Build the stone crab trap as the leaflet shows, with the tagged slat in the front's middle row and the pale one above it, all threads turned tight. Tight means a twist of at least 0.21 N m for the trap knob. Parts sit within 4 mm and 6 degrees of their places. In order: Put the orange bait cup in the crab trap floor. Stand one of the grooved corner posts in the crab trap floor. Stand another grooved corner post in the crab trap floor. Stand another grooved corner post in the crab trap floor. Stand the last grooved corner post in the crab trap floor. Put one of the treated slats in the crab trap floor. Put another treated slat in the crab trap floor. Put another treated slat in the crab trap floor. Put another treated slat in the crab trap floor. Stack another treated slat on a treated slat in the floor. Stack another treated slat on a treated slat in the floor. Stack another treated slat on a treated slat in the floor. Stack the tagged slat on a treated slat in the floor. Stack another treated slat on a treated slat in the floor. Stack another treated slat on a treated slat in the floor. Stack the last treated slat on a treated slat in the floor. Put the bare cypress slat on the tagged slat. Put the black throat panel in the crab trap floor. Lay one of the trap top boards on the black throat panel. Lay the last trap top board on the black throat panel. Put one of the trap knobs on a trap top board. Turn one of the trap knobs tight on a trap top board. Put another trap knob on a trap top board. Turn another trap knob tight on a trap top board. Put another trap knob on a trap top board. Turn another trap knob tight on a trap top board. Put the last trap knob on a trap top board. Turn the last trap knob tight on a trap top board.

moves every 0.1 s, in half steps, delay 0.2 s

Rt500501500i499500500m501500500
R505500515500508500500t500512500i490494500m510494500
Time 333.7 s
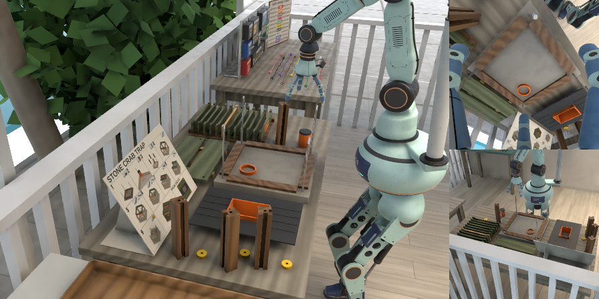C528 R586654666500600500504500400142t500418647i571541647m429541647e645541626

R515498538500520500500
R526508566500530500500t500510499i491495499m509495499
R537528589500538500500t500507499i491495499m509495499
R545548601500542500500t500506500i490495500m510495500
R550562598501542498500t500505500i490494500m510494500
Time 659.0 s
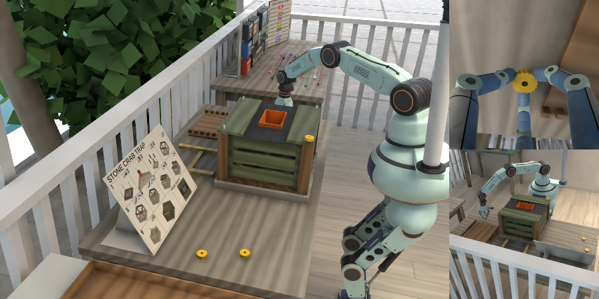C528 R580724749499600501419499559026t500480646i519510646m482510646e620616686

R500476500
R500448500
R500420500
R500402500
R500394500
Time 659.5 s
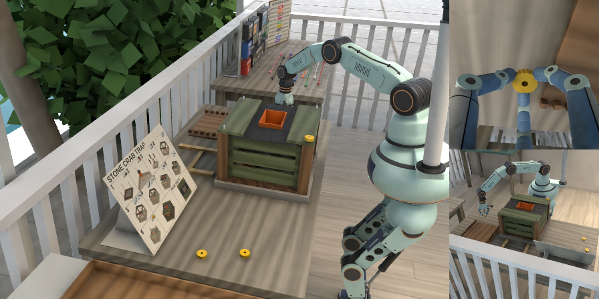C528 R580716749499600501419499559026t500480646i519510646m482510646e621612685

R500398500
R500420500
R500446500
R499474502
hold
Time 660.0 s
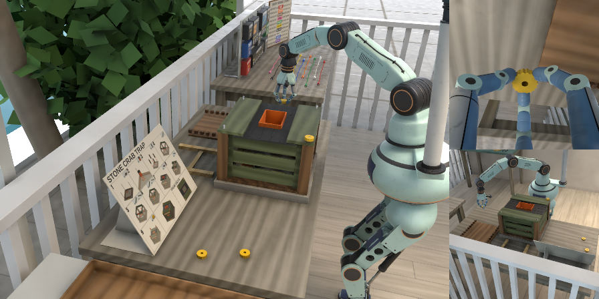C528 R580691749499600501419499559026t500480646i519510646m482510646e624596681

R500500500
hold
hold
B502503500
B505509500
B509516500
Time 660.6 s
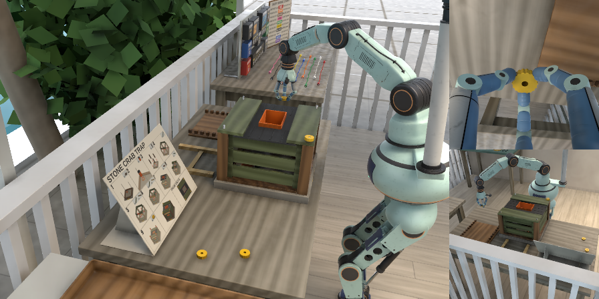C528 R580689749500600501419499559026t500480646i519510646m482510646e624595680

B513523500
B515527500
B517531500
B519533500
B519533500
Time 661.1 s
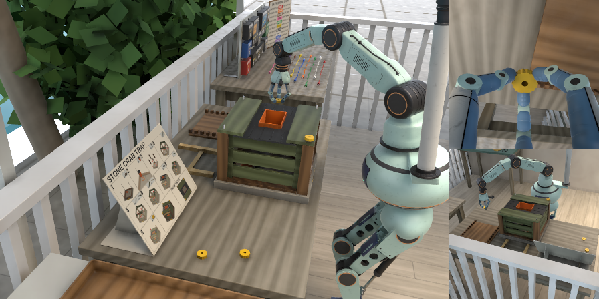C528 R571689740500600500419499559026t500480646i519510646m482510646e616595673

B519533500
B518532500
B516529500
B514526500
B511520500
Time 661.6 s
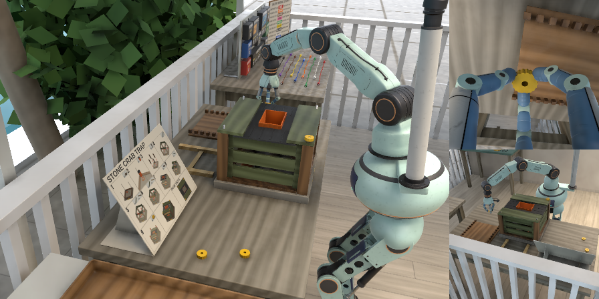C528 R556689725500600501419499559026t500480646i519510646m482510646e601595658

Rt500512495i484490491m516494492 B508513500
B504507500
hold
hold
hold
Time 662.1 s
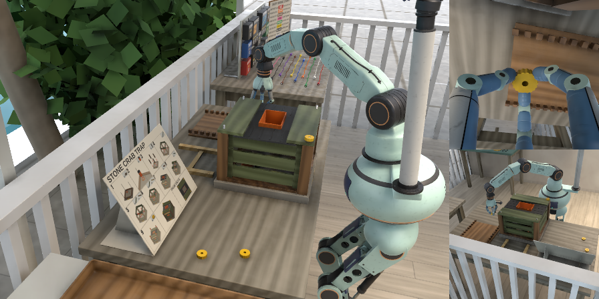C528 R549689718500600501419499559026t500480646i519510646m482511645e593595650

hold
hold
hold
hold
R500474500500480500500i482491491m514492493
R500446500500458500500
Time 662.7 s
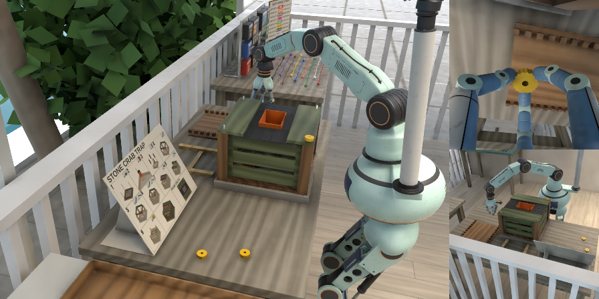C528 R550689719500600501419499559026t500480646i519510646m482511645e593595650

R499424497500444500500
R497414497500434500500
R494412498500430500500
R493414495498430499500
R490414492499428497500
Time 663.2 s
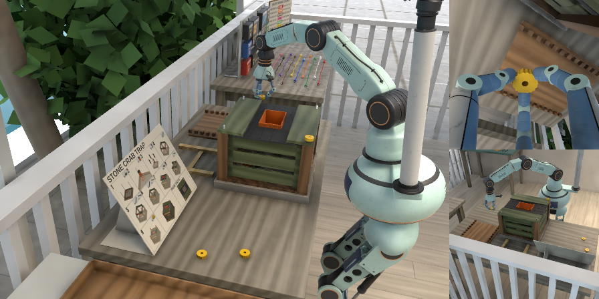C528 R549673718499600501402499522026t500480646i519510646m482511645e595588647

R485416488501428498500
R477424481500430500500
R470430473500428500500
R457438460498428499500
R449452448498430499500
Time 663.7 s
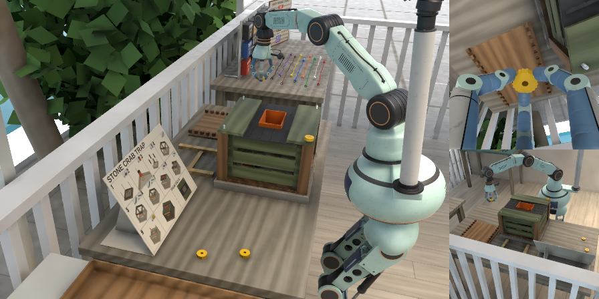C528 R546650715499600501410500456026t500480646i519510646m482511645e595583643

R442464439500428500500
R445474438500428500500
R456500447500428500500
R468528460498428499500
R478552474498428499500
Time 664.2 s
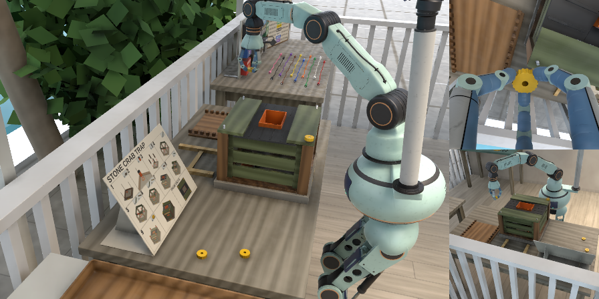C528 R532638701500600501459500409026t500480646i519510646m482511645e590579636

R487568484499430502500
R495574492499434502500
R499572497500440500500
R499564497500464500500
R500548500
